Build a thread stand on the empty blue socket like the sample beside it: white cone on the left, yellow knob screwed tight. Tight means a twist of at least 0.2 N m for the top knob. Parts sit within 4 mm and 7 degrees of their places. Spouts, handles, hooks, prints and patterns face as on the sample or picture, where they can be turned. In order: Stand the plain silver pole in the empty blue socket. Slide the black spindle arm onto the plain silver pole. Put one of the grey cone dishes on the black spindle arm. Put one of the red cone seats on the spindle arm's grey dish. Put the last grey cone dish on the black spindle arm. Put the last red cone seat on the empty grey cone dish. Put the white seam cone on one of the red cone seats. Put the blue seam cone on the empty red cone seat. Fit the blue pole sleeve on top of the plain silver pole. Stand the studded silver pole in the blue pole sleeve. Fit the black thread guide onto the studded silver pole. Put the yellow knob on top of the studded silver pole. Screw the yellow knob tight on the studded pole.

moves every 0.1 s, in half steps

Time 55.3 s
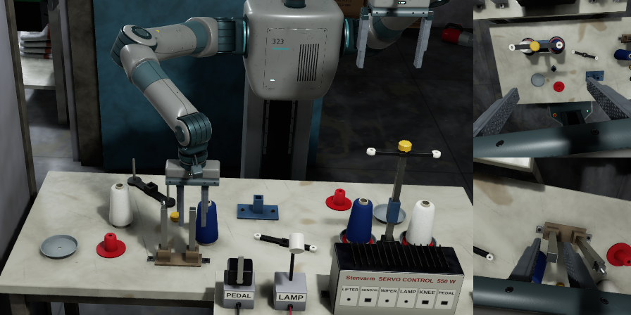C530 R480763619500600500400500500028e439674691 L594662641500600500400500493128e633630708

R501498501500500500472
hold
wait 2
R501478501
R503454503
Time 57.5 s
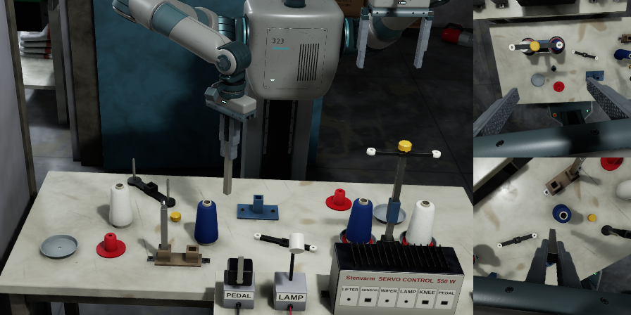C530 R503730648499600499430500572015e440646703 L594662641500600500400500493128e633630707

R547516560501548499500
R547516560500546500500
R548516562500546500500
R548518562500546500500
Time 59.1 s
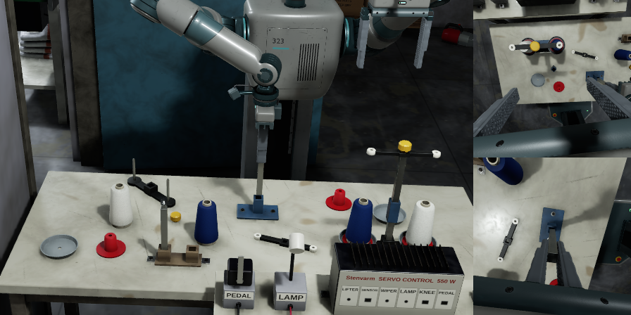C530 R525748676500600500502500600015e452643697 L594662640500600500400500493128e633630707

hold
hold
R499500499
R499504496
R499508496
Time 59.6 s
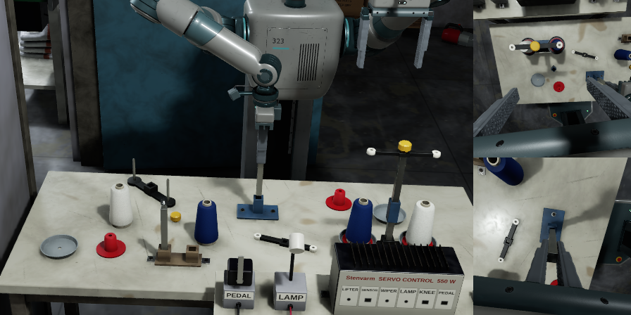C530 R525749675500600500502500600015e452643697 L594662641500600500400500493128e633630707

R499510499
R500512503
R500512503
R500512503
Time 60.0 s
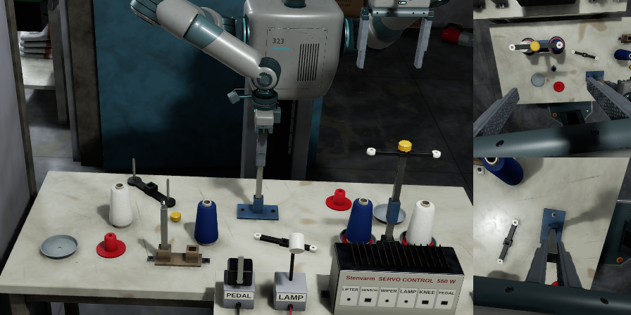C530 R525751675500600500502500600015e452644697 L594662641500600500400500493128e633630707

R501512501
R501512501
R501512501e496524487
R501512501e491530487
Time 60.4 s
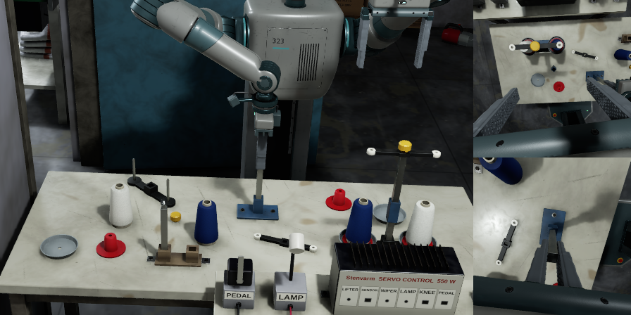C530 R525753675500600500502500600015e452646695 L594662641500600500400500493128e633630707

R500512503e489534485
R499514501
R501512501
R501512501
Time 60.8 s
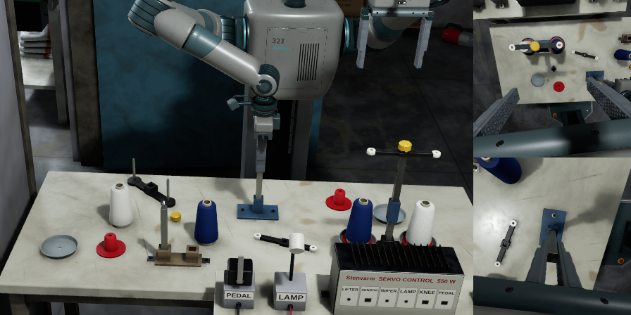C530 R525756675500600500502500600015e451650694 L594662641500600500400500493128e633630707

R501512501
R501512501
R501512501
R500512503
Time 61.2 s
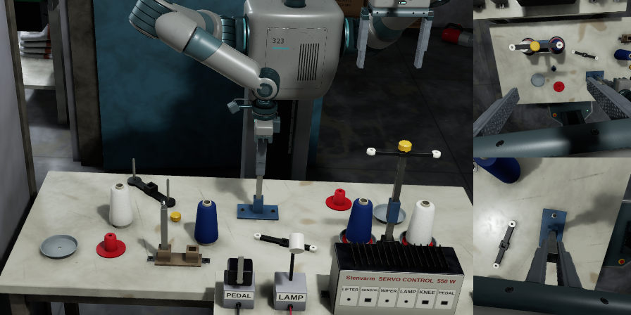C530 R525758675500600501502499600015e451652693 L594662641500600500400500493128e633630707

R499512501
R499512501
R500512500
R501512501
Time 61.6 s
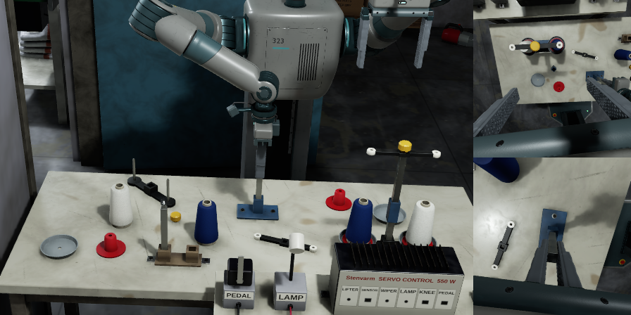C530 R525761675500600501502499600015e451653692 L594662641500600500400500493128e633630707

R501512501
R501512501
R499512501
R499508501
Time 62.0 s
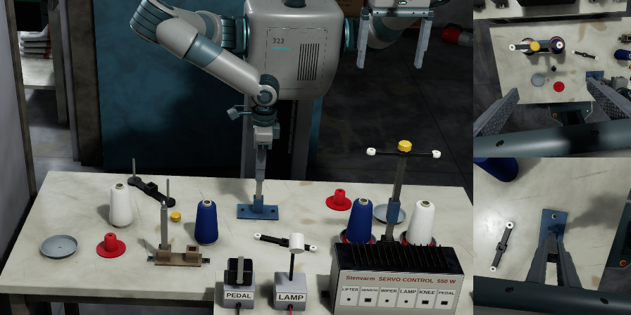C530 R525763675500600501502499600015e452654691 L594662641500600500400500493128e633630707

hold
hold
hold
R501498501
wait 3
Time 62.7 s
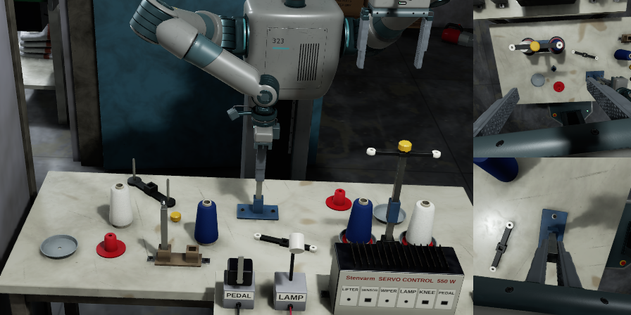C530 R525763675500600501502499600015e452655691 L594662640500600500400500493128e633630707

R499498501500500500531
hold
hold
hold
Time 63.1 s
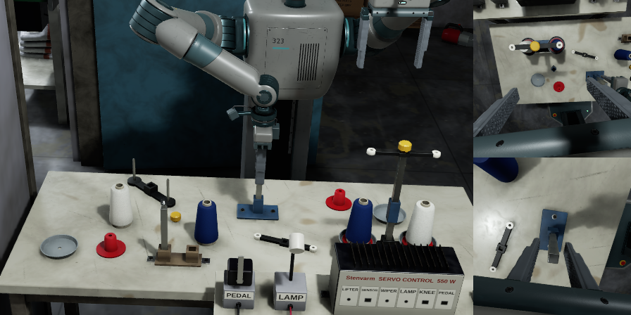C530 R524763675500600501502499600046e452655691 L594662640500600500400500493128e633630707

hold
hold
hold
hold
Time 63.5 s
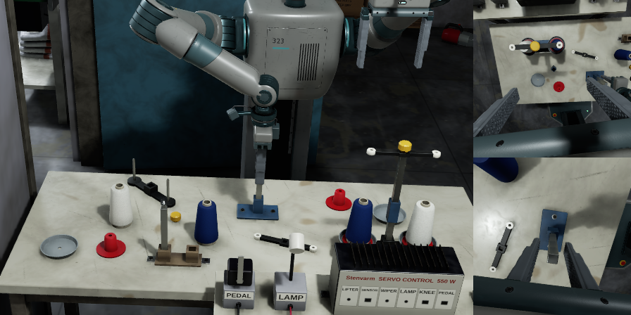C530 R524763675500600501502499600046e452655691 L594662641500600500400500493128e633630707

hold
hold
hold
hold
hold
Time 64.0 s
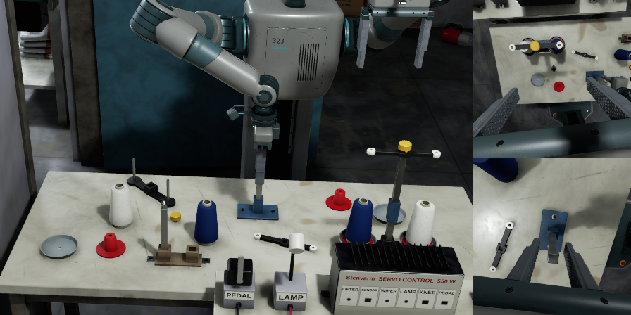C530 R524763675500600501502499600046e452655691 L594662641500600500400500493128e633630707

R501480501497500500516
R501458501
R501426501
R498406504
